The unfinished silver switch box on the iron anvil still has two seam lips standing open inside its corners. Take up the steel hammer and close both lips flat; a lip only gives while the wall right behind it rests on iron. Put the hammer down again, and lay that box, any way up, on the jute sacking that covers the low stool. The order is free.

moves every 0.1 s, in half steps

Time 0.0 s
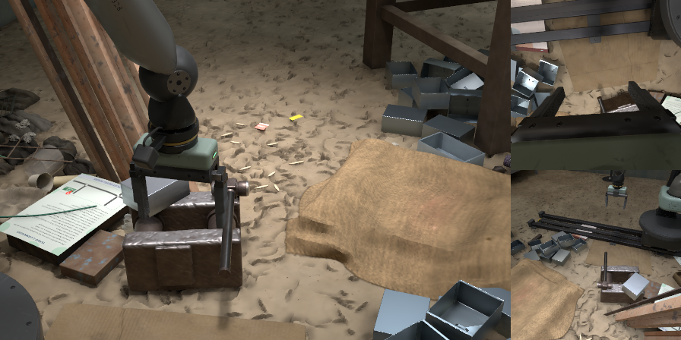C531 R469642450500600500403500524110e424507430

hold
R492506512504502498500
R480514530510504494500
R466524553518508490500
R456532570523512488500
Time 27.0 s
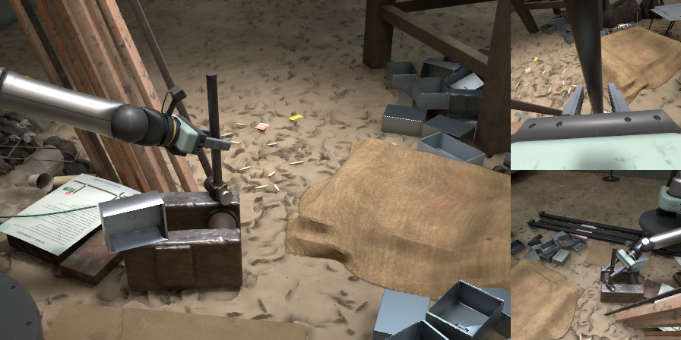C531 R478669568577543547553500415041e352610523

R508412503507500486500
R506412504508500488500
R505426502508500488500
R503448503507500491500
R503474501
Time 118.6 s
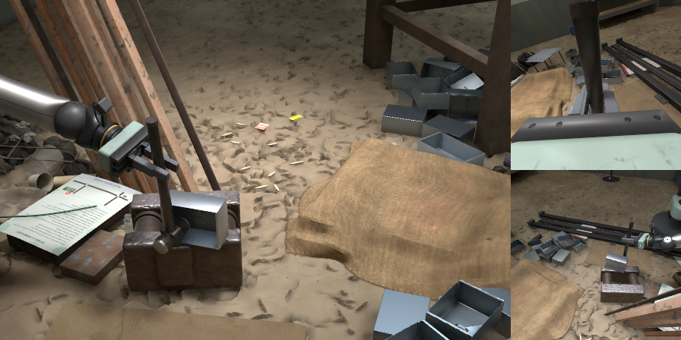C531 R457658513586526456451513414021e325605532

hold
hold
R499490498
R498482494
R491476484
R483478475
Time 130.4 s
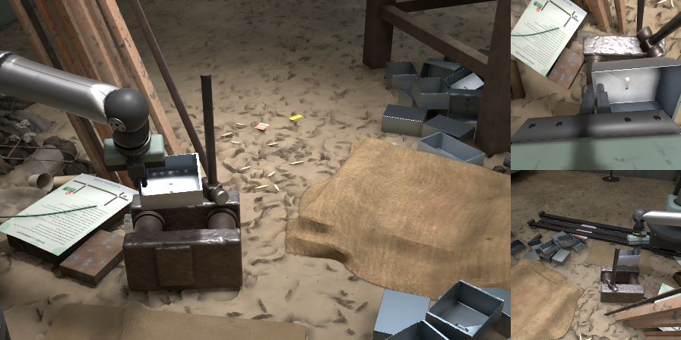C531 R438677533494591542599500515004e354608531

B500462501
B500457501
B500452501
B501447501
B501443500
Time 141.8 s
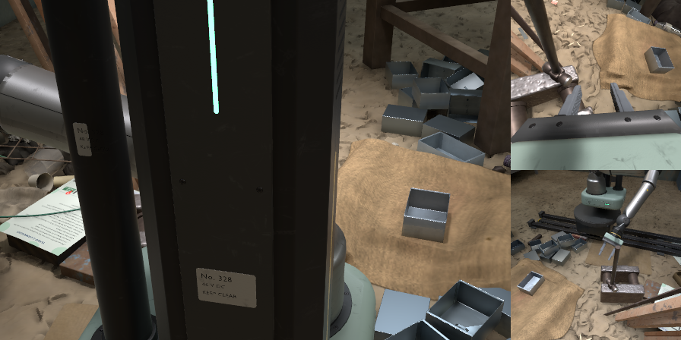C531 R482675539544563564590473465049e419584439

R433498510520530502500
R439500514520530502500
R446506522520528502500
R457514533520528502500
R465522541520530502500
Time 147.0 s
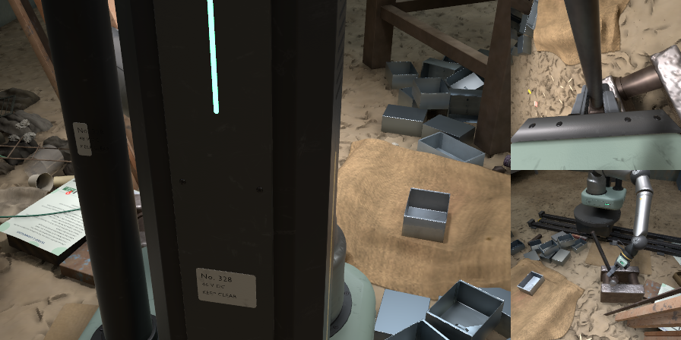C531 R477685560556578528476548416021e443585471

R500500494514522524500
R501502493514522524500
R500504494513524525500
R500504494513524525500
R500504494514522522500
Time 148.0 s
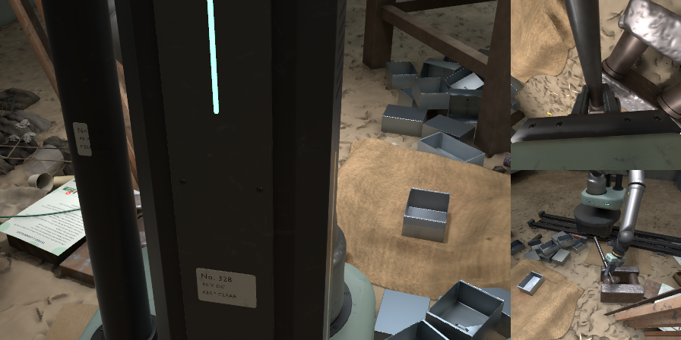C531 R477690558530591530424542449021e452573475

R500508494513524525500
R500506496513524525500
R500506496514522524500
R500506496514522524500
R500506496514524524500
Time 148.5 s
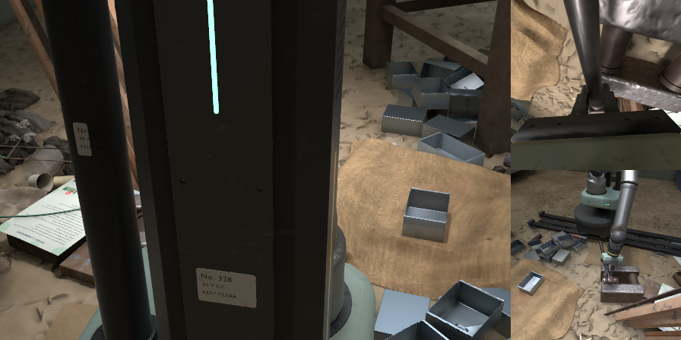C531 R478694556514592538406525476021e462568479

R502506495513524525500
R501506497513522525500
R503508497514522524500
R500510496513518521500
R501514497509514516500
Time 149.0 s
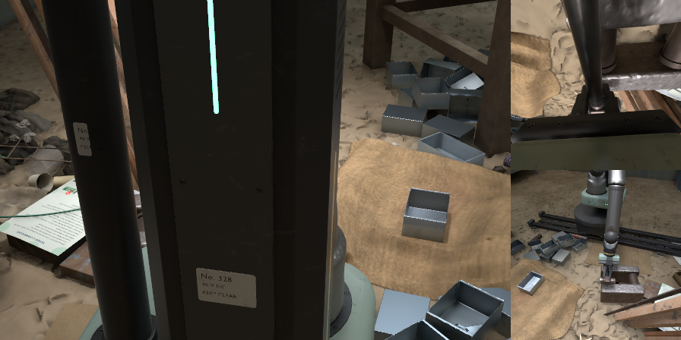C531 R478697555504589546400506497021e478565485

R499518498
R500518500
hold
R502498499
R500494500
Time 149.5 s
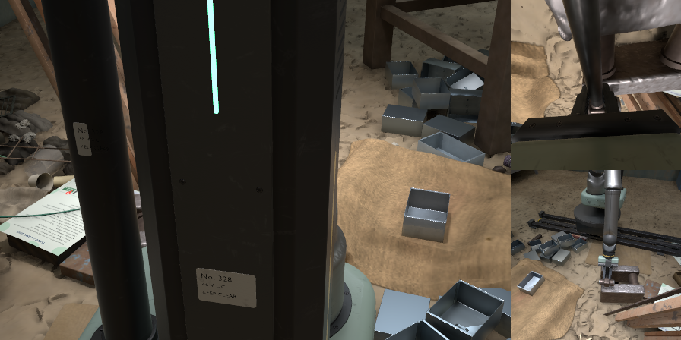C531 R478701555501588548400501502021e481569487

hold
R500496500503500501500
R500500500
R500504500
R497506499
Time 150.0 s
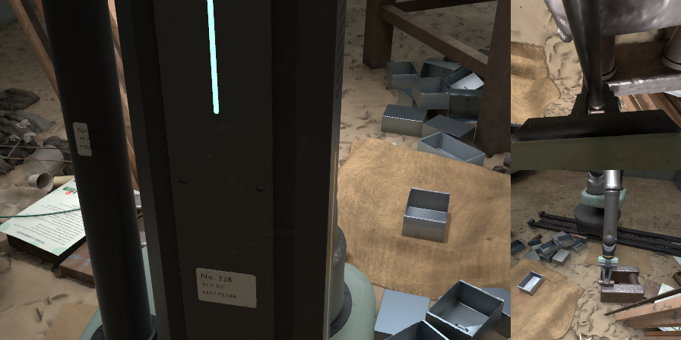C531 R478703555501588548400500502021e482569487

R499506498
R500506500
R500506500
R500506500
R500506500
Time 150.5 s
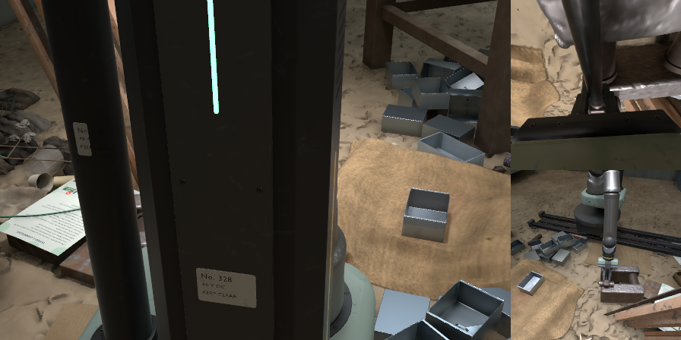C531 R478706555501588548400500502021e482572488

R500506500
R499496498
hold
R500494500
hold
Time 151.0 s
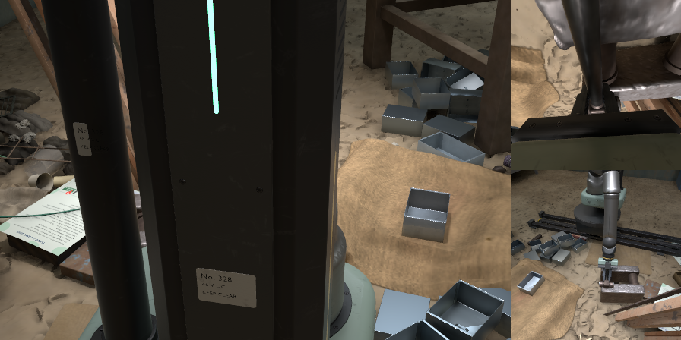C531 R478706555501588548400500502021e482573488

hold
hold
R500498500
R500504500500500500525
hold
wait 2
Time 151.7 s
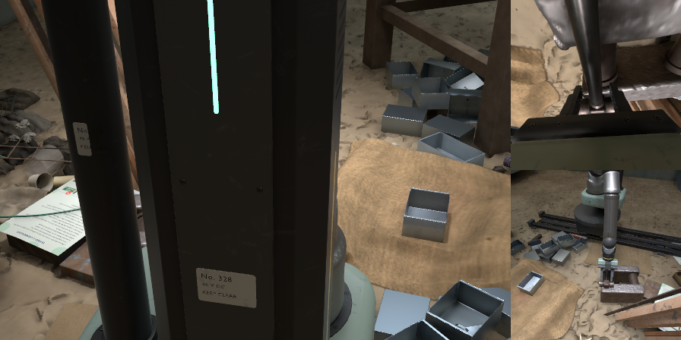C531 R478706555501588548400500502046e482573488

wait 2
R499498498
R499486492
R500470485
R501456476
R500444470
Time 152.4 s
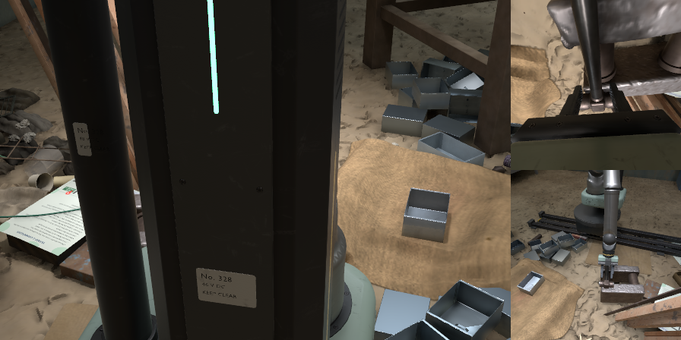C531 R478700552501588548400500502046e483566487

R499438466
R496438465500500500540
R495434463500500500540
R494428459500500500525
R492424456
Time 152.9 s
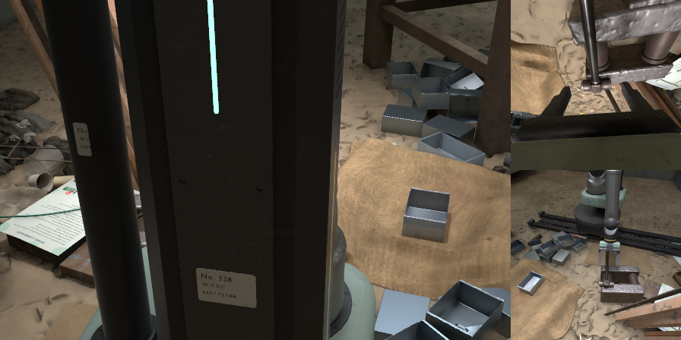C531 R477682541501587549400500502088e483547478

R489424453
R490436461
R492452471
R496476484
hold
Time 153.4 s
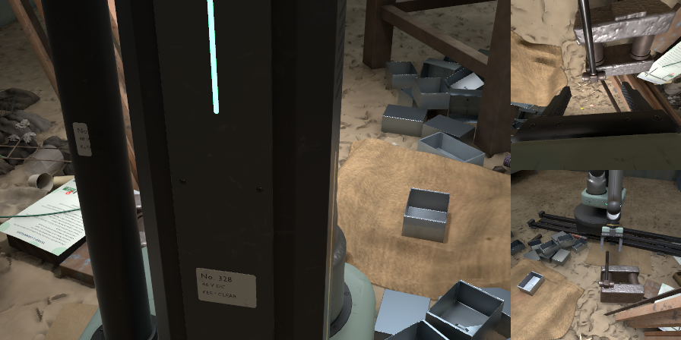C531 R475667532501587549400500502088e480533467

R500500500
hold
hold
hold
hold
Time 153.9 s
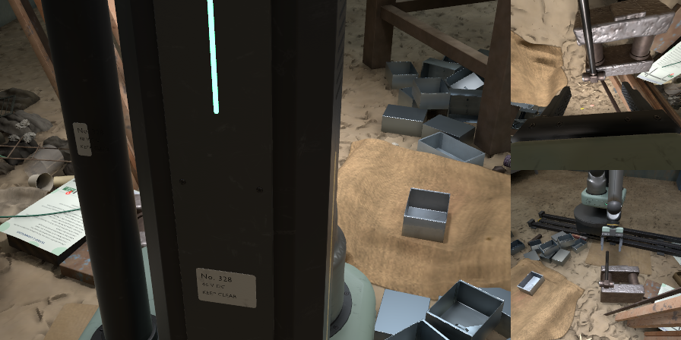C531 R475667532501587548400500502088e480533467

hold
hold
hold
hold
hold
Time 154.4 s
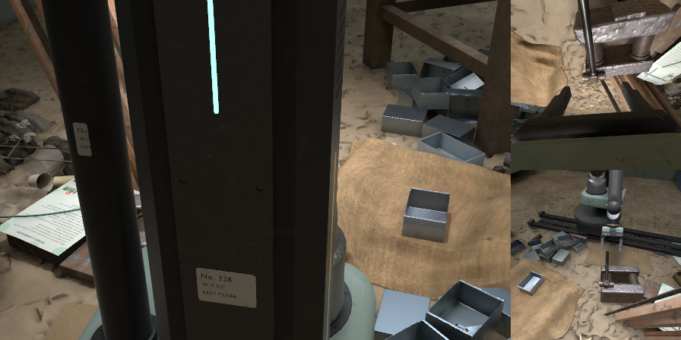C531 R475667532501587548400500502088e480533467

done
